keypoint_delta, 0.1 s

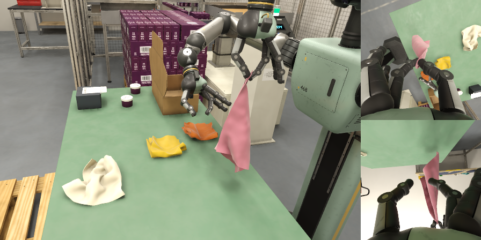R 86 407 811, 21 57 -79, 97 -1 25, 31, tips 0 -25 145, 23 103 129, 0 24 146, -23 101 131. L 180 208 642, -5 99 -14, -99 -3 12, 0, tips 0 3 143, 23 -77 145, 0 -8 149, -23 -78 145. Base. Camera 587, 2 48 88, 100 -4 0

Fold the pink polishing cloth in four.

R500500501495500498504500500t500500500i500500500m500501500r500502498 L499501506493498489492498484t500477485i500500500m500544468r500500500 B500500500
